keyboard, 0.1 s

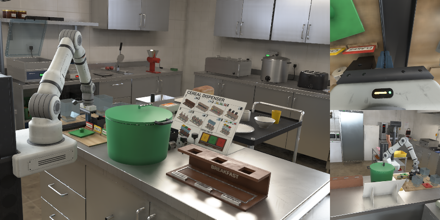R -440 612 1977, 0 100 1, -71 -1 70, 2. Base. Camera 641, 1 25 97, 100 -5 0

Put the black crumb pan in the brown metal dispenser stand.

> a1 r14 s1 x2
